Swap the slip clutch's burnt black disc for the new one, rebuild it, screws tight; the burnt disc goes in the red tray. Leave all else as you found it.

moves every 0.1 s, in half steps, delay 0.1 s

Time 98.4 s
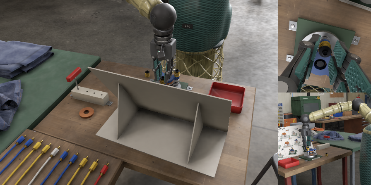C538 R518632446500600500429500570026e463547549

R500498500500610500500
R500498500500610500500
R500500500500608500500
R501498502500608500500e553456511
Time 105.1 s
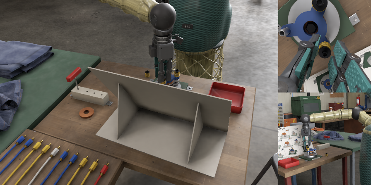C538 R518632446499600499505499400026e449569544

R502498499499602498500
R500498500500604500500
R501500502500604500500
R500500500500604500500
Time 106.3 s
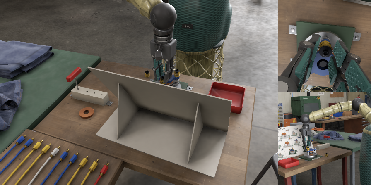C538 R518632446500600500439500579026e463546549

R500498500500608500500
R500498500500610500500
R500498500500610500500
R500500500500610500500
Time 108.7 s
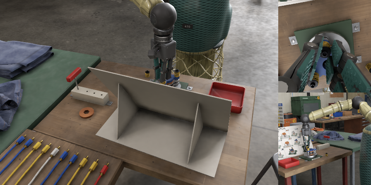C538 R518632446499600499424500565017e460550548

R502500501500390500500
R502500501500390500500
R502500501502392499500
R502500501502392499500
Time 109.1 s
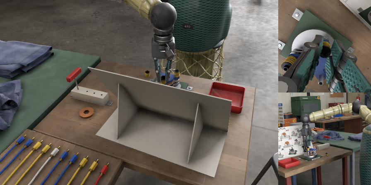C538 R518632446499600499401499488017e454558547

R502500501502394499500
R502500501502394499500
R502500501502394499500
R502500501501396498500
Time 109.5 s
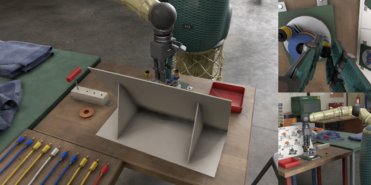C538 R518632446499600499440499420017e451565545

R502500501501394498500
R502500501500394500500
R502500501500396500500
R502500501502396499500
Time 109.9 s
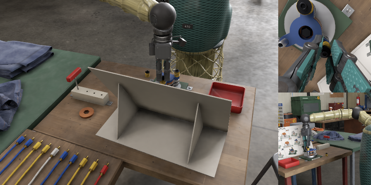C538 R518632446500600499515499401017e448572544

R502500501502394499500
R502500501500394500500
R502500501500394500500
R501500502500396500500
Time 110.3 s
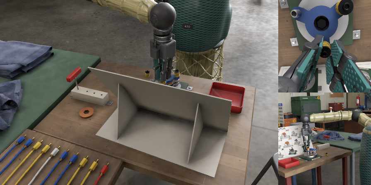C538 R518632446500600499581499442017e446577543

R501502502502396499500
R502500501500396500500
R502500501500412500500
R501500502500452500500
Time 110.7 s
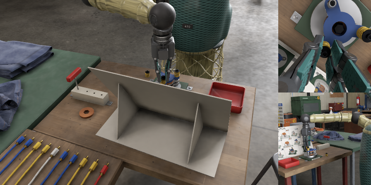C538 R517632446500600499599500515017e445582542

hold
hold
R502500501500500500510
R502500501500500500509
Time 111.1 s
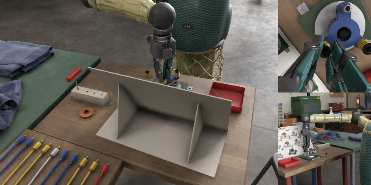C538 R517632446500600499596500528017e445582542

hold
hold
hold
R500508500
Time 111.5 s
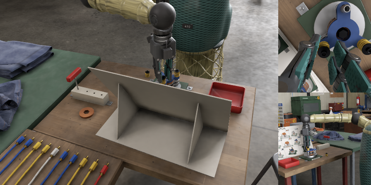C538 R518632447500600499596500528026e445582542

R499518498
R499516498
R500506500
hold
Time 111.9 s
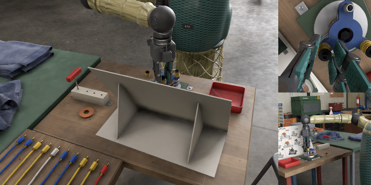C538 R517634446500600499596500528026e445584542

R501500502500500500474
hold
hold
hold
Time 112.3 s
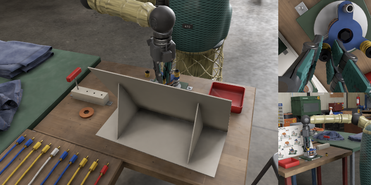C538 R517634446500600499596500528018e444584542

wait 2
R500480500
R502458499501504502500
R512446497501528502500
R521450492500556500500
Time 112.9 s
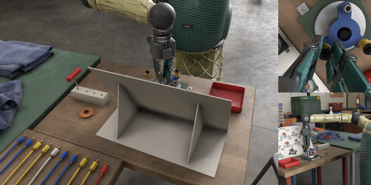C538 R518629446500600499597500524018e447579542

R527470486500578500500
R533488485500592500500
R535498484500600500500
R535498484499600498500
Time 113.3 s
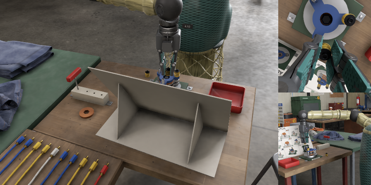C538 R524623443500600499593500463018e454573539

R535500484498600499500
R538504486498602501500
R536516486500602500500
R536532486499600498500e529496484
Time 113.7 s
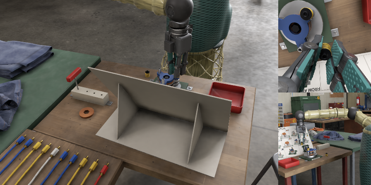C538 R533625440500600499531499405018e462567536

R533548485500600500500
R535560484500602500500
R536564486498598501500
R532562487498594501500
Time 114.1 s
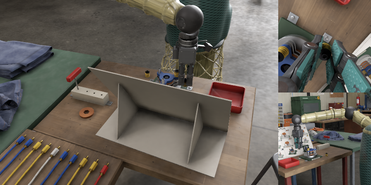C538 R541637436499600500457500410018e469568531

R524554489498578499500
R518546491498556499500
R512540497500534500500
R506534498500518500500
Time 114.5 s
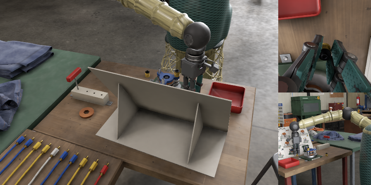C538 R545647434500600499423499436018e474569528

R504532499
R500528500500502500500
R500516500
R500504500500500500514
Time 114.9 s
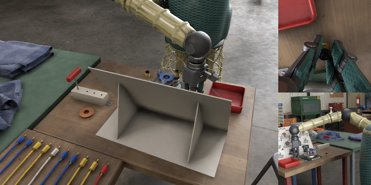C538 R545654434500600499420499441018e474572527

hold
hold
hold
hold
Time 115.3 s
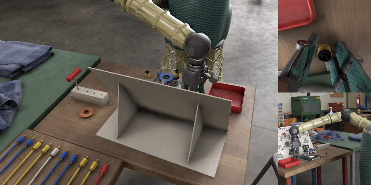C538 R545654434500600499420499440032e474572527

hold
R501476502500502500500
R499452502500508500500
R494430510500538500500
R491424519500572500506
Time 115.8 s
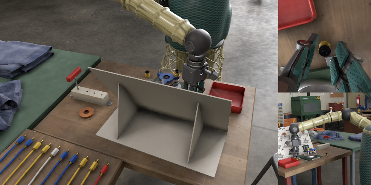C538 R545647435500600499416500446032e474566530

R488420526500594500500
R487424528500604500500
R485438529500608500500
R485454529500608500500e513430542
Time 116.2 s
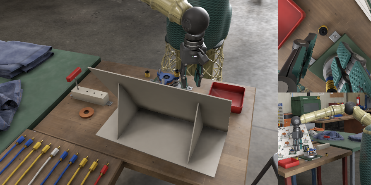C538 R542631440500600499401500516038e475551539

R485472529500608500500e517436539
R485486529500608500500e520442536
R485498527502610499500e522446535
R485500527502610499500e526448534
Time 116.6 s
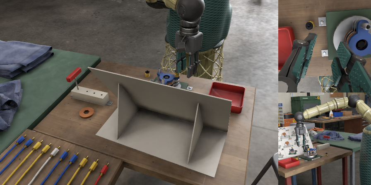C538 R539626447500600499445501584038e479537547

R485500529500608500500e531446537
R485498529500606500500e537446538
R485498529500606500500
R486502526500602500500
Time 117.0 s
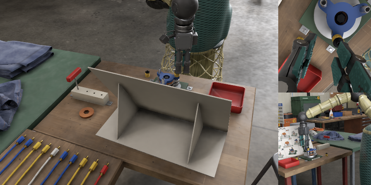C538 R536626453500600499524501597038e487525555

R489508522500584500500
R490516517500562500500
R494528510500534500500
R499532504500512500500
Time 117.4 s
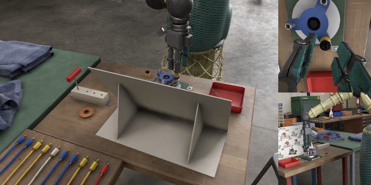C538 R533629458500600499573500568038e494520558

R500522500
R500506500501500502500
hold
R502500499500500500500
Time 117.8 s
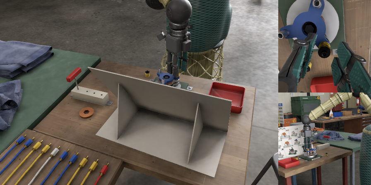C538 R533632458500600499575501566038e495521558

R500502500500500500462
R500500500
hold
hold
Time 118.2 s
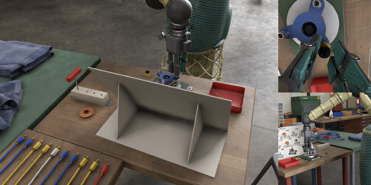C538 R533633458500600499575501566018e495521557

R502498501500492500500
R502498501500454500500
R502498501502412499500
R501498502502394499500
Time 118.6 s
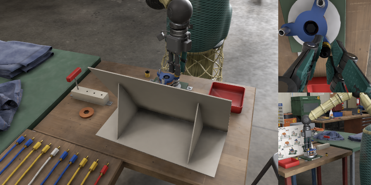C538 R533633458499600499557502582018e488524556

R501500502501390498500
R502500501501390498500
R502500501502390499500
R502500501502388499500
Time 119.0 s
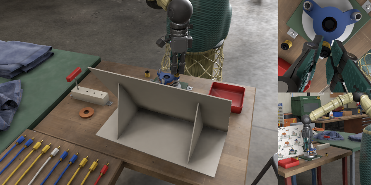C538 R533632457499600499478501598017e474534553

R501502502501388498500e449548487
R501502502501390498500
R501502502502390499500
R501502502502390499500
